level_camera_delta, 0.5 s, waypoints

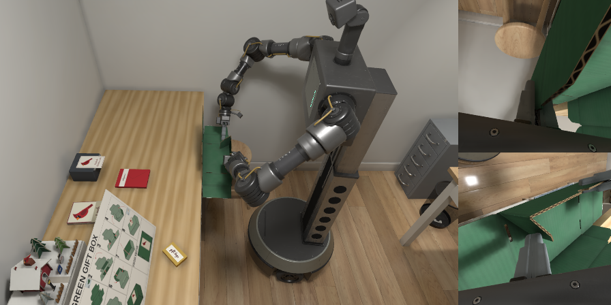R 28 1152 1252, -3 74 -67, 9 -67 -74, 0. L 74 1163 1096, -10 71 70, -99 -10 -3, 3. Base. Camera 1976, 4 71 70, 100 -5 0

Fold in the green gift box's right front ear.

R526503468501489500504 L491499500500499503497 B500500500
